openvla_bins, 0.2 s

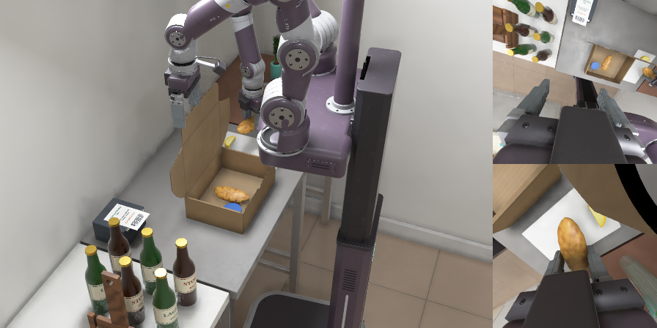R 22 -140 2265, 1 77 64, -67 -47 58, 46. L -149 -132 1654, 1 77 64, 28 -61 74, 94. Base. Camera 1443, 0 -77 -63

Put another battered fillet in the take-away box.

141 124 118 128 150 147 114 128 128 128 128 128 128 255 128 128 128
